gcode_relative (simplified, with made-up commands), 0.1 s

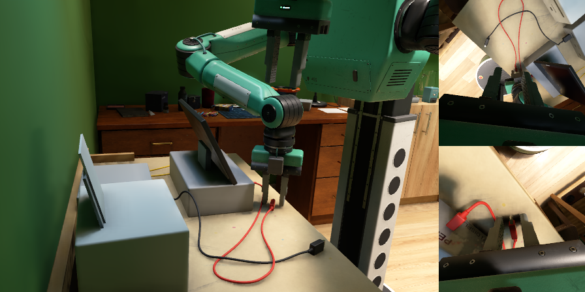R 444 121 17, 0 0 -100, -68 74 0, 28. L 568 248 315, -2 -9 -100, 37 -93 7, 34. Camera 988 694 372, -53 -80 -28, -84 55 4

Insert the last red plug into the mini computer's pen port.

T1 G91 G1 X-0.2 Y-0.4 Z-0.1 A0.2 B0.1 C0.0 S27.7
